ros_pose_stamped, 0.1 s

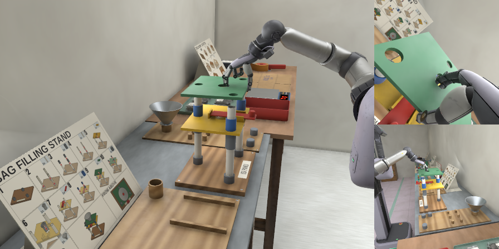R 450 -314 311, 0 0 -100, 100 3 0, 55, tips 12 6 105, 20 73 105, 5 73 105, -8 36 47. Base. Camera 250 782 617, 30 -88 -37, -95 -32 -1
pose: {position: {x: 0.4500, y: -0.3143, z: 0.3109}, orientation: {x: -0.695, y: -0.719, z: 0.000, w: 0.000}}
gripper: {position: 0.0550}
thumb: {thumb_x: 0.0124, thumb_y: 0.0055, thumb_z: 0.1049}
index: {index_x: 0.0201, index_y: 0.0731, index_z: 0.1053}
middle: {middle_x: 0.0048, middle_y: 0.0732, middle_z: 0.1052}
ring: {ring_x: -0.0083, ring_y: 0.0358, ring_z: 0.0466}
base: {forward: 0.0000, left: 0.0000, turn_left: 0.000}

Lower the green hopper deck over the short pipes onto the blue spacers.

pose: {position: {x: 0.4496, y: -0.3146, z: 0.2994}, orientation: {x: -0.695, y: -0.719, z: -0.001, w: -0.002}}
gripper: {position: 0.0400}
thumb: {thumb_x: 0.0148, thumb_y: 0.0415, thumb_z: 0.0966}
index: {index_x: 0.0189, index_y: 0.0542, index_z: 0.1033}
middle: {middle_x: 0.0044, middle_y: 0.0553, middle_z: 0.1012}
ring: {ring_x: -0.0083, ring_y: 0.0354, ring_z: 0.0469}
base: {forward: 0.0001, left: -0.0002, turn_left: 0.000}
